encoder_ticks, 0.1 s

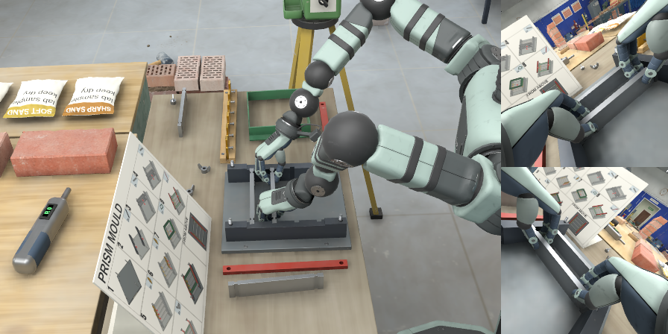R joints 118 27 39 102 12 3 -37, 540 -62 47, -10 24 -96, 89 46 2, 4, tips 13 30 104, 15 48 105, 3 46 105, -10 42 102. L joints 121 13 41 116 36 32 19, 516 51 41, 10 -30 -95, -98 -17 -6, 5, tips 13 -28 104, 17 -46 105, 4 -46 105, -11 -44 102. Torso joints 722. Base. Camera 278 1127 1065, 20 -75 -63, -97 -22 -5
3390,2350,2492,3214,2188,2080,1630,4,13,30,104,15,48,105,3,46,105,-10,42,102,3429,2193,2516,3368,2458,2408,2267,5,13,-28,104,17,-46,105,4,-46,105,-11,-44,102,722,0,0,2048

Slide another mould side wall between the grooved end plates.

3389,2348,2492,3213,2189,2080,1631,0,12,37,102,16,44,104,3,44,105,-10,41,102,3428,2191,2516,3367,2461,2406,2270,0,13,-35,102,17,-42,104,4,-45,105,-11,-42,101,722,0,0,2048
